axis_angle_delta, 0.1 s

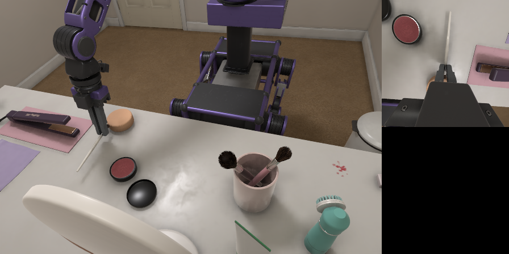R 641 -236 41, 16 -4 -99, 6 -100 5, 7. Camera 967 204 512, -62 -31 -72, -34 93 -11

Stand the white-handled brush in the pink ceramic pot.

position: 0.3 -0.1 3.5; rotation: -0.65 0.18 0.74 8.7; gripper: 0.0
